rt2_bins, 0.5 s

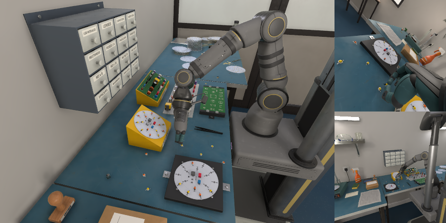R 378 234 27, 0 -1 -100, -1 100 -1, 0, tips 15 29 91, 16 44 92, 5 36 59. Base. Camera 325 704 488, 18 -80 -58, -97 -22 1

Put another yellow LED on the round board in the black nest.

0 91 193 132 128 129 59 255 128 128 128 128 128 128 128 128 128 128 128 128
